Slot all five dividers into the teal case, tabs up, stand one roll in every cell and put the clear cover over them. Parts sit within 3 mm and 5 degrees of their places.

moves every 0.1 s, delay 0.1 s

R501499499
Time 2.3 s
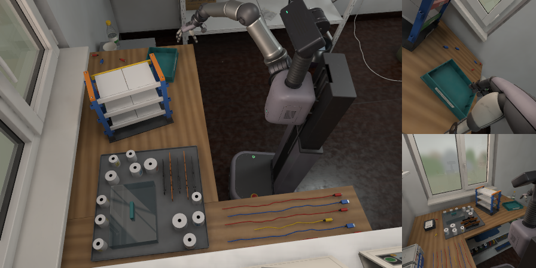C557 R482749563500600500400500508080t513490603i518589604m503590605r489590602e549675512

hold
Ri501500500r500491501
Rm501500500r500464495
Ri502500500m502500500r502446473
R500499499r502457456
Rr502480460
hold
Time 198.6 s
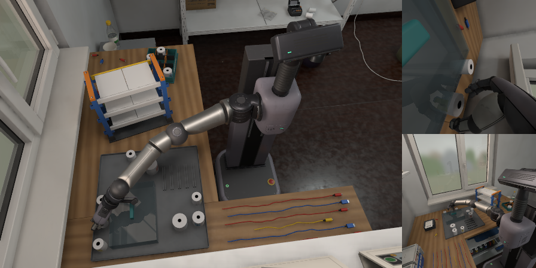C557 R398782333452586517466500406052t512507605i520572606m505572606r492534555e477729400

hold
hold
hold
hold
R502500501t500504500i500496500m500495500
hold
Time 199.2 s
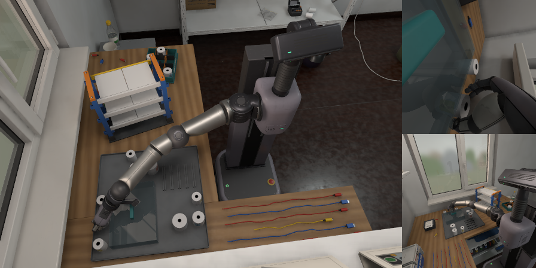C557 R398785333452586517466500406052t512507605i520572606m505572606r492534555e478731398

Rt500504500m500495500
Rt500504500i500495500m500495500
Rt500504500i500495500m500494500
Rt500504500i500494500m500494500
Rt500501500i500494500m500499500
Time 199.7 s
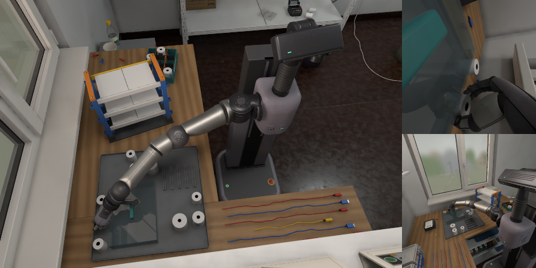C557 R398786333452586517466500406038t512513605i520564606m505564606r492534555e478731398

Rt500499500i500493500
Rt500504499i499497499m500497499
Rt501512498i499496498m500493498r500500498
Rt501516498i499496499m500493498
R502497500t501514498i499495499r500500497
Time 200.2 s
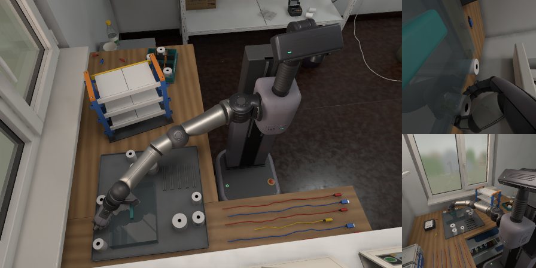C557 R398786333452586517466500406036t513513604i520561605m505562605r492534554e478731398

R502489501i499494499
R502478501m500493498r500500498
R501461501r500500498
R502448501
R507439500500499500500r500500498
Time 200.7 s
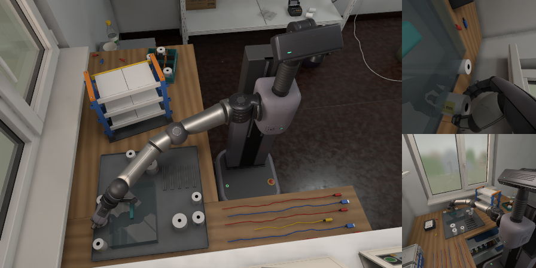C557 R398778333452586517466500406035t513513604i520561605m506562605r492534551e476728400

R512436499500498500500t500515498i500493499m499492498r500500498
R522437496500497500500t501516497i499492499r500500498
R530439494500496500500t501518496i499491498m500491497r500501498
R537442493500495501500
R540444492500494501500
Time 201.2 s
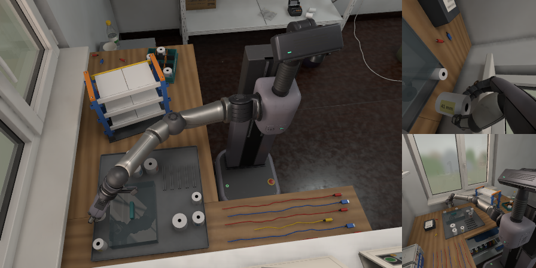C557 R405752331451586515470500405035t513514604i520561605m505561605r492534548e474721407

R542445492500494500500r500501499
R543446491500493500500
R544446490500493500500
R544447490500493500500
R544447490500493500500
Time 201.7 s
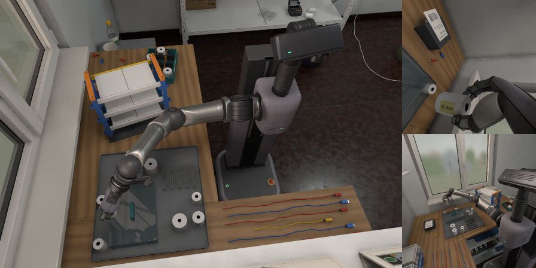C557 R422730327450586511479500402035t513513604i520561605m506561605r492536547e473717410

R544448491501493500500e508483487
R544447491501493500500e510481484
R544448490500494500500
R543448490500494500500
R542450491500494500500
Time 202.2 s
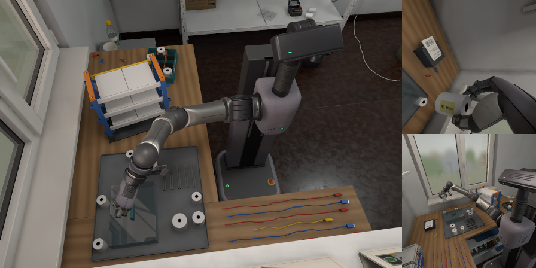C557 R440708322449586506489500401035t513513604i520561605m506561605r492536547e477710405

R537455492500494500500
R531463494500495500500
R522473496
R515482497500498500500
hold
